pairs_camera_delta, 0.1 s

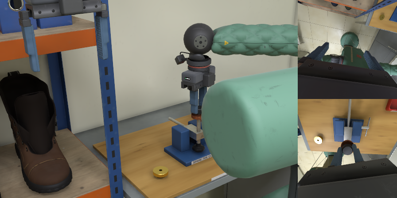R 149 25 1096, 4 93 37, 66 -30 69, 31. L -133 -71 617, 4 93 36, 86 -22 47, 110. Base. Camera 1515, -4 -93 -36

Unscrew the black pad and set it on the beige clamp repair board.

R: position x=+1 y=+0 z=-2 rotation rx=-1.2 ry=-21.3 rz=-8.3 grip=-31 | L: position x=+0 y=+0 z=+0 | base forward=+0 left=+0 turn_left=+0.0
